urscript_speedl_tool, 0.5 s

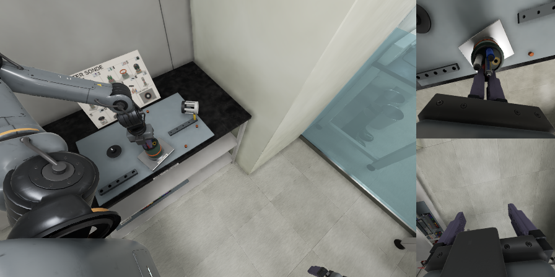R 414 788 -141, 0 100 0, 58 0 -82, 94. L -276 684 374, 0 100 0, 98 0 18, 12. Base. Head 55 59. Camera 1623, 0 86 51, 100 0 0

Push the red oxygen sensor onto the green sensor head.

speedl(in_tool([0.000, 0.000, 0.000, 0.00, 0.00, 0.00]), a=5) # right
rq_move(0) # right
speedl(in_tool([0.000, 0.000, -0.023, 0.00, 0.00, -0.01]), a=5) # left
rq_move(183) # left
set_base([0.000, 0.000, 0.000])
set_head([0.00, 0.00])
